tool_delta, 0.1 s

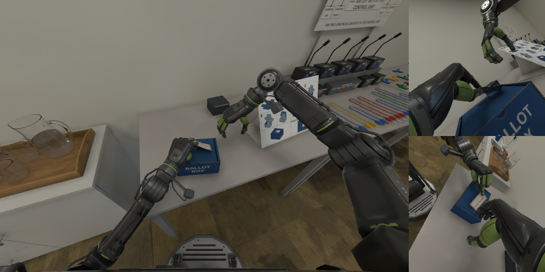R 116 385 387, 10 100 2, -99 10 -10, 59, tips 15 10 124, 21 83 125, 4 83 125, -12 84 122, -27 86 109. L -36 428 363, 38 53 76, -26 85 -46, 0, tips 16 -40 125, 17 -51 125, 6 -45 62, -11 -43 56, -22 -42 51. Base. Head 0 46. Camera 571, 0 72 69, 100 0 0

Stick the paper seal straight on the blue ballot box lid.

R499510506500500500499t500500500i500500500m500500500r500500500l500500500 L498512501500500500501t504490497i501507498m500500500r500500500l500500500 B500500500 E499500
